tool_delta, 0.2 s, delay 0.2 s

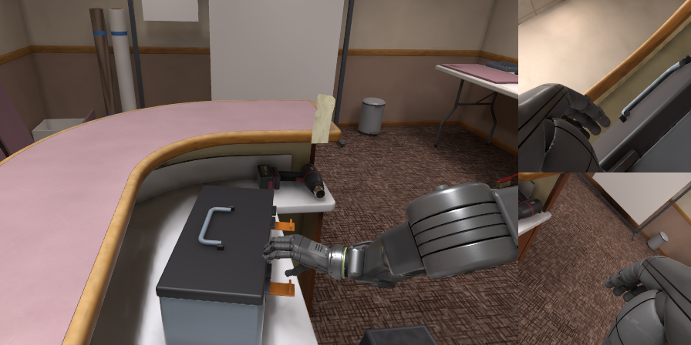R 651 226 821, 0 100 0, -13 0 99, 81, tips 13 -10 103, 18 89 104, 3 90 105, -11 90 102, -24 88 86. L 59 518 611, -66 71 24, 67 70 -24, 52, tips 12 -7 105, 18 -72 105, 3 -72 105, -10 -72 102, -23 -73 92. Camera 703, 1 45 89, 100 -3 0

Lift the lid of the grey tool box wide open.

R500500500500500500500 L495494529500500500499t500500500i500500500m500500500r500500500l500500500
